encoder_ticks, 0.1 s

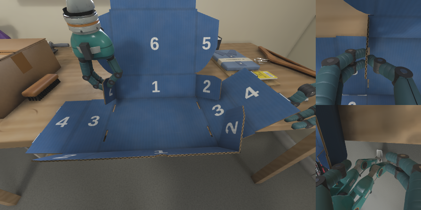R joints 28 73 -31 94 -69 69 -83, 396 -317 822, -2 61 -79, 3 -79 -61, 61, tips 0 -39 146, 12 39 147, -12 39 147. L joints 77 48 -73 94 -108 78 -26, 507 148 836, 13 0 -99, 2 -100 0, 0, tips 0 4 142, 12 -10 144, -12 -10 145. Torso joints 477. Base. Head 0 42. Camera 191 0 1037, 74 0 -67, 0 -100 0
2362,2873,1698,3113,1263,2834,1108,61,0,-39,146,12,39,147,-12,39,147,2919,2595,1217,3114,821,2930,1750,0,0,4,142,12,-10,144,-12,-10,145,477,0,0,2048,2048,2526

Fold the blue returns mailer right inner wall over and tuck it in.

2362,2874,1698,3113,1263,2834,1109,61,0,-40,146,12,38,147,-12,39,147,2917,2594,1216,3110,824,2929,1746,0,0,-13,132,12,3,139,-12,8,135,477,0,0,2048,2048,2526
